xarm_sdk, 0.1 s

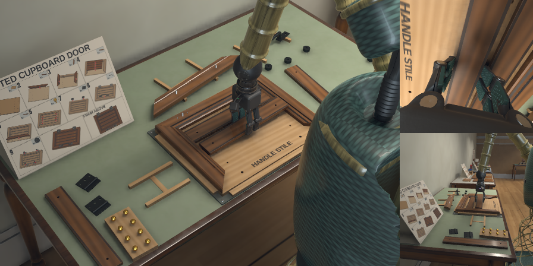R 552 -81 49, 0 -5 -100, 100 0 0, 56. Base. Camera -433 893 1361, 56 -44 -70, -62 -79 1
arm.set_servo_cartesian([551.7, -80.9, 49.2, 179.8, 2.6, 90.1])
arm.set_gripper_position(426)
base.move(0.0, 0.0, 0.0)

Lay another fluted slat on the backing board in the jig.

arm.set_servo_cartesian([551.7, -79.6, 44.0, 179.7, 3.3, 90.1])
arm.set_gripper_position(336)
base.move(0.1, 0.0, 0.0)
